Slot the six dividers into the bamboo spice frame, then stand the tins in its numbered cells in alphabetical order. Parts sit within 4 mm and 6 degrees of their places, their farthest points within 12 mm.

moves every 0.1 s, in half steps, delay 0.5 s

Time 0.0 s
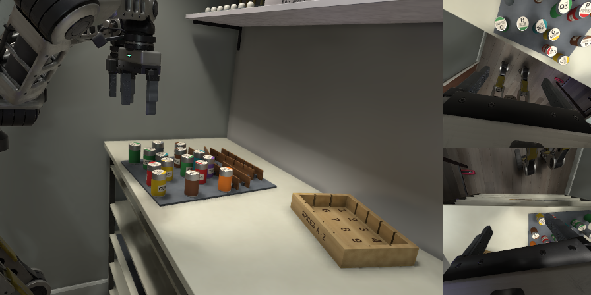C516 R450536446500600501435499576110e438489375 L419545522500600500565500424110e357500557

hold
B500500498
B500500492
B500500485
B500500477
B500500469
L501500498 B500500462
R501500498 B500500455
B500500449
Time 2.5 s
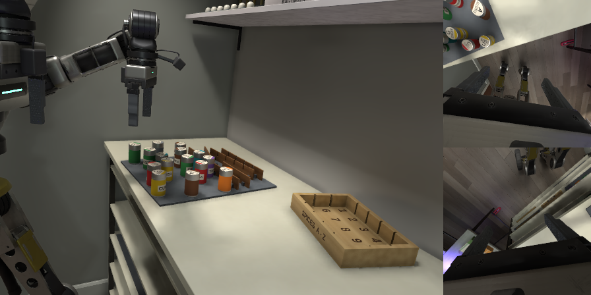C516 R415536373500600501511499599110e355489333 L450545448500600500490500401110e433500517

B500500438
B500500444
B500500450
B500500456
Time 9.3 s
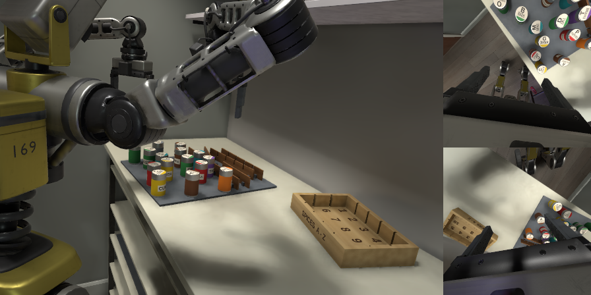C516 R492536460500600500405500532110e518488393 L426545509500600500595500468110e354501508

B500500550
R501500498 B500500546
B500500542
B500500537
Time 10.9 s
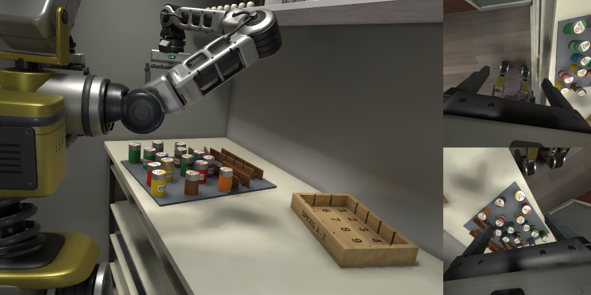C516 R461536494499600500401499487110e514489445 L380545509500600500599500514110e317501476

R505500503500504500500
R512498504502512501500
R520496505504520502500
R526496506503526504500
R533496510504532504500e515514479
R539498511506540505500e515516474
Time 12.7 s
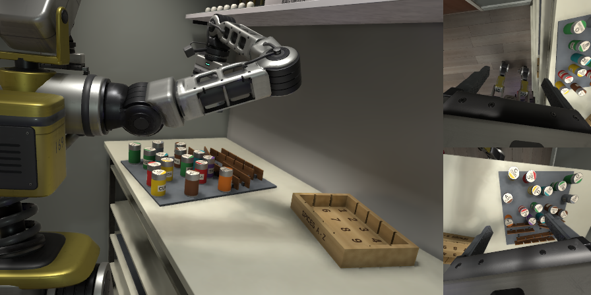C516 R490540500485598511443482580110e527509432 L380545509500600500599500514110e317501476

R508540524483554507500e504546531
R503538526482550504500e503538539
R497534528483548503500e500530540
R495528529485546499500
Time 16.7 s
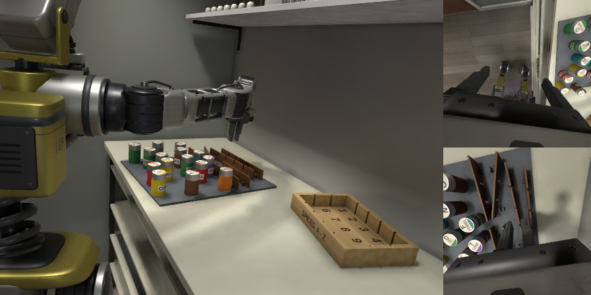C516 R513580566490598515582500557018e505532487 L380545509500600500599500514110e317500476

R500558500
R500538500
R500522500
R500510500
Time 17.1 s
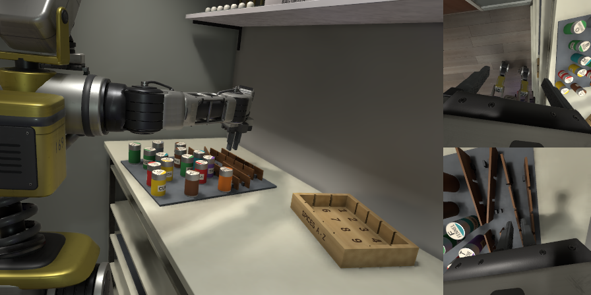C516 R513594566490598515582500557018e505538487 L380545509500600500599500514110e317500476

hold
hold
hold
R500500500498500499482
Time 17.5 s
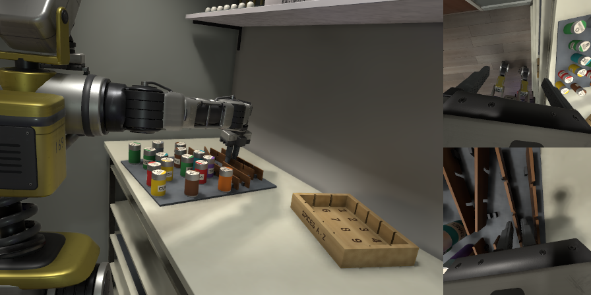C516 R513603566490598515582500557018e504542488 L380545509500600500599500514110e317500476

hold
R500500500500500500500
hold
hold
hold
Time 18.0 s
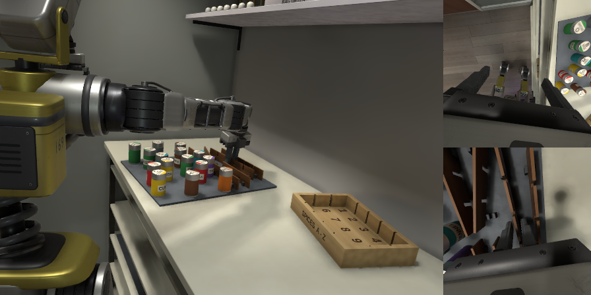C516 R513604566490598514582500557009e504542488 L380545509500600500599500514110e317500476

R500484500
R501464498
R506434492
R515416479500502500500
R538428450500506500500
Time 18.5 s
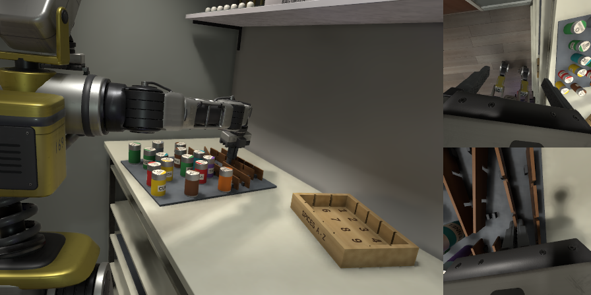C516 R513604566490598514582500557004e504542488 L380545509500600500599500514110e317500476

R560456420500510500500
R572482404499512502500
R576496402499510502500
R576500402499510502500
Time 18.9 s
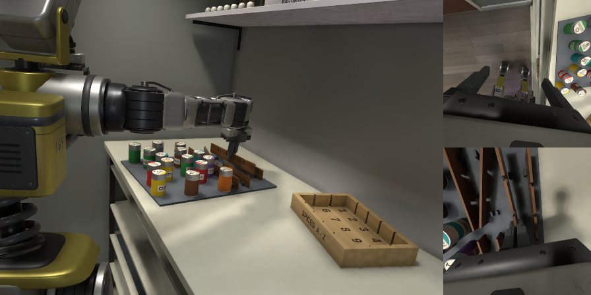C516 R514593565490598515582500557004e508537485 L380545509500600500599500514110e317500476

R574500401500512500500
R574500401500512500500
R576500402497510501500
R576500402497510501500
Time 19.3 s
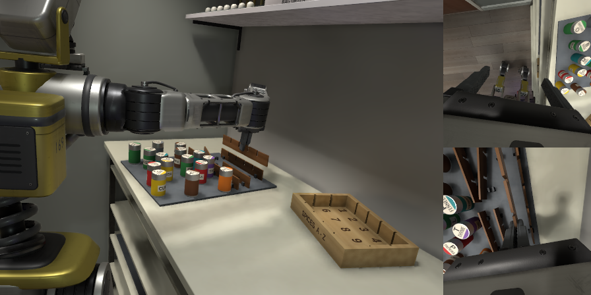C516 R525585550491598515586500551004e520535470 L380545509500600500599500514110e317500476

R576500402500512500500e512492423
R576500402500512500500e505498427
R576500402500512500500
R576502402500510500500
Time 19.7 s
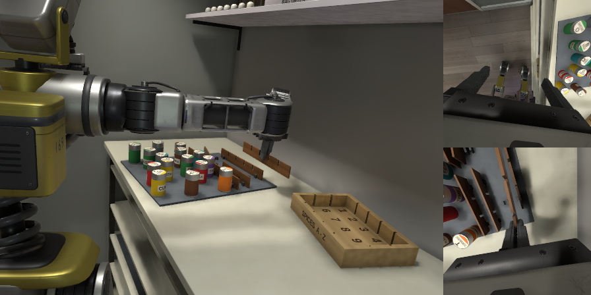C516 R544585525493598516590500543004e530533445 L380545509500600500599500514110e317500476

R576502402500510500500
R576502402498512499500
R576504402498512499500e498506472
R574506405500512500500
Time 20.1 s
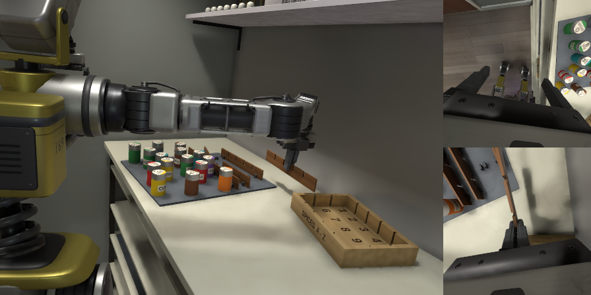C516 R561585504494598517594500535004e531531429 L380545509500600500599500514110e317500476

R569508411500510500500
R558510424498508499500
R545510442498506499500
R529510463499504497500
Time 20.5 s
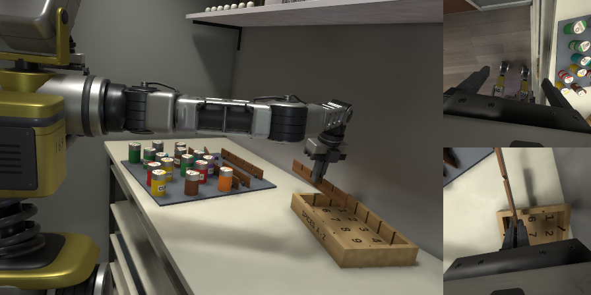C516 R578585482495598517596500527004e530531420 L380545509500600500599500514110e317500476

R517510479
R507506490500502500500
hold
hold
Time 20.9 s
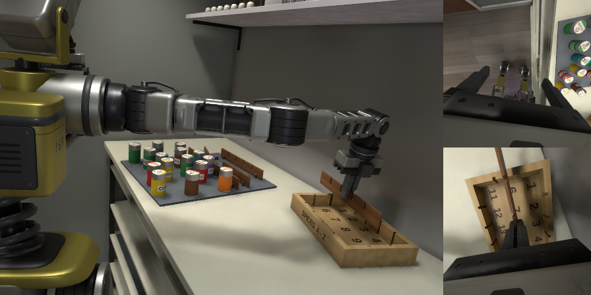C516 R592587464496598517598501520004e530532421 L380545509500600500599500514110e317500476

hold
R504512500
R507522499
R506522501
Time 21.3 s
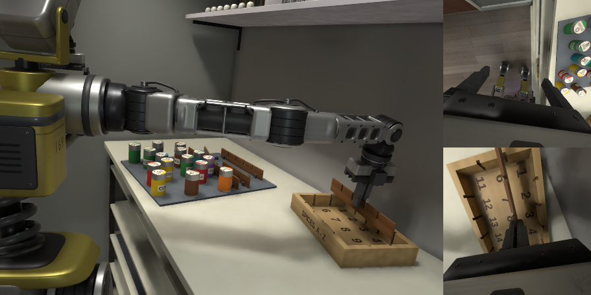C516 R595589459497598517598500518004e530532421 L380545509500600500599500514110e317500476

R502518501
R500514500
R500508500
R500504500
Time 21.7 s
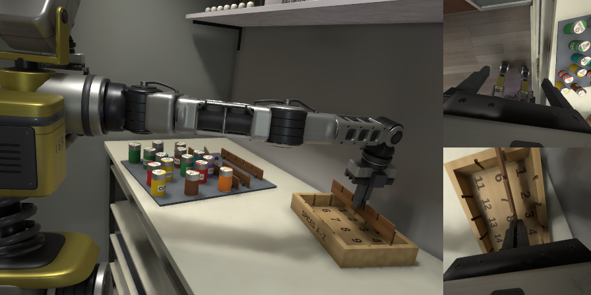C516 R596591459497598517598500518004e530533423 L380545509500600500599500514110e317500476

hold
hold
R500510500
R500522500
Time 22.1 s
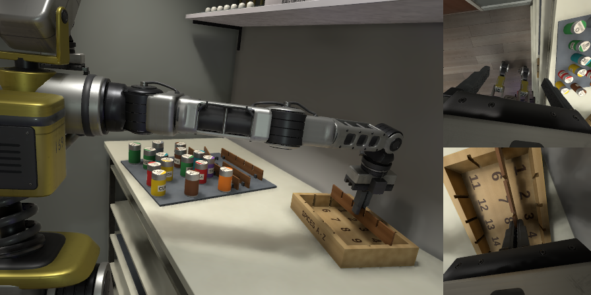C516 R596594459497598517598500518004e531534424 L380545509500600500599500514110e317500476

R500530500
R500534500
R500532500
R500526500
R500518500
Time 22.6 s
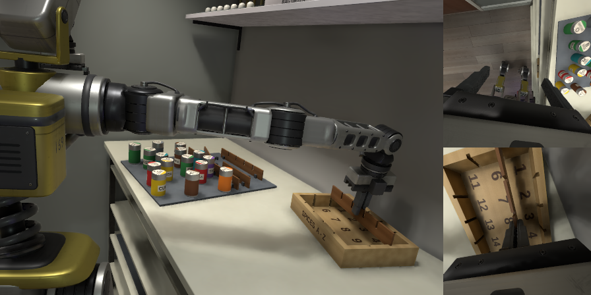C516 R596595459497598517598500518004e531534424 L380545509500600500599500514110e317500476

R500516500
hold
hold
R500510500500500500514
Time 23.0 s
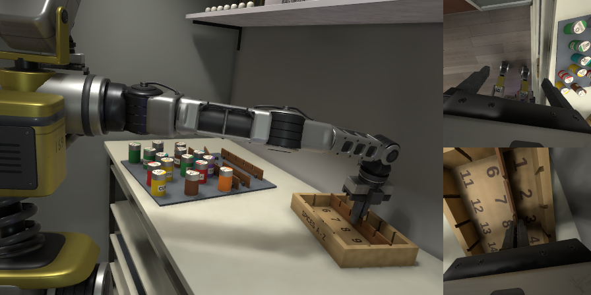C516 R596602459497598517598500518004e531536425 L380545509500600500599500514110e317500476

R500502500
R502498501
hold
hold
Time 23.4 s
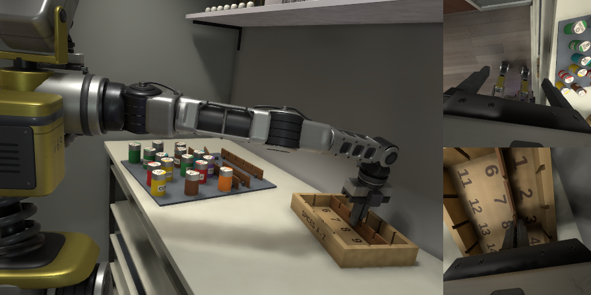C516 R596602459497598517598500518004e531537426 L380545509500600500599500514110e317500476

R500500500
hold
hold
R500484500500500500503
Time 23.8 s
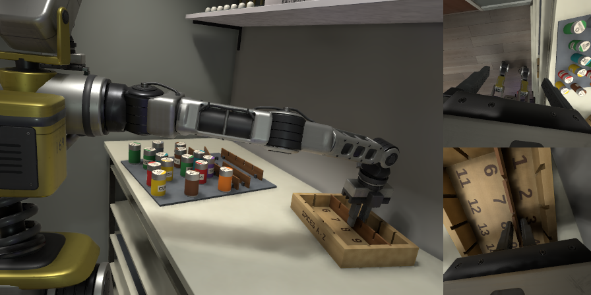C516 R596603459497598517598499518018e531537425 L380545509500600500599500514110e317500476

R500464500
R496434503
R491414513e499478484
R468428547500496500500
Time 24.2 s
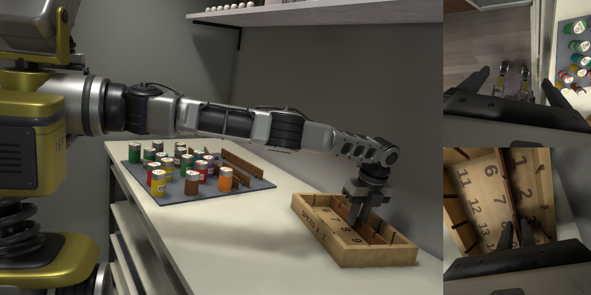C516 R596602459497598517598500518018e531537425 L380545509500600500599500514110e317500476

R445456582501492498500
R434476601500490496500
R430484604502490496500
R429490606501490498500
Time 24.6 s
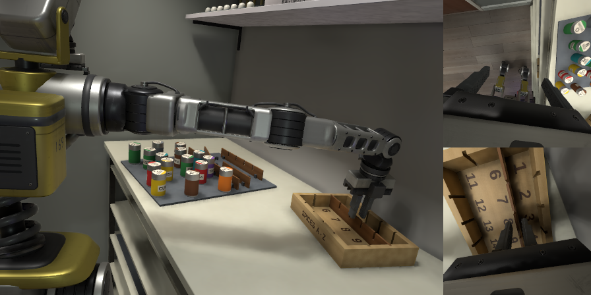C516 R596594460497598517598500518021e531533423 L380545509500600500599500514110e317500476

R430494604501490498500e505508538
R430498604501490498500
R430498604502490496500
R430500604502490496500
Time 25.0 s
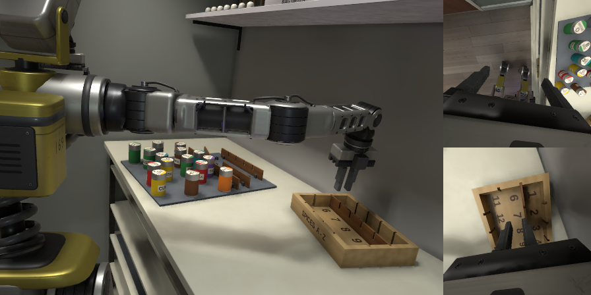C516 R584583478499599517597497524021e530530421 L380545509500600500599500514110e317500476

R432500605502490496500
R432500605501490498500
R430500604501490498500
R430502604504490497500
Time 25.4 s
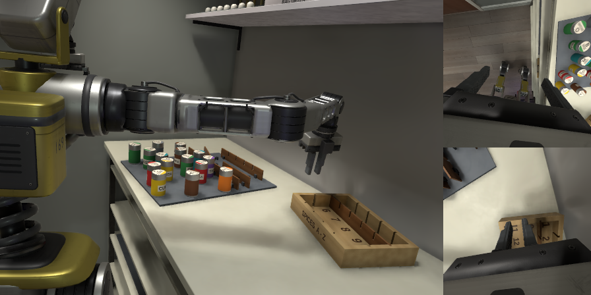C516 R570581498499598518595496530021e531531428 L380545509500600500599500514110e317500476

R432504605504490497500
R433508603502490496500
R431514602502490496500e457504590
R435520599502490496500
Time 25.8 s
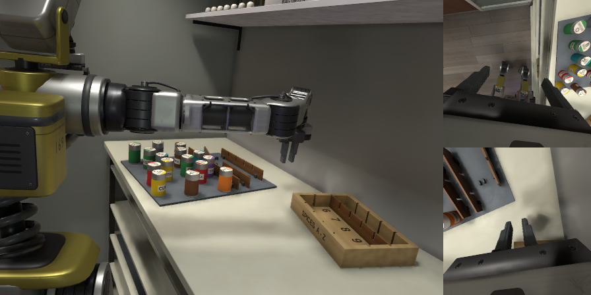C516 R553581524500598518592493538021e529533448 L380545509500600500599500514110e317500476

R440524593502490496500
R449530575502492496500
R463532555
R479528532503498499500
